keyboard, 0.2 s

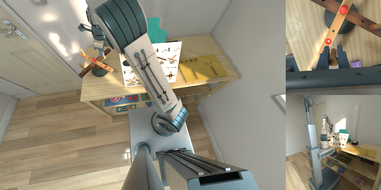R -278 469 525, -26 97 0, 1 0 100, 15. Base. Head -7 65. Camera 687, 0 91 42, 100 0 0

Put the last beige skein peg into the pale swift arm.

> a9 f25 s10 q1 x15
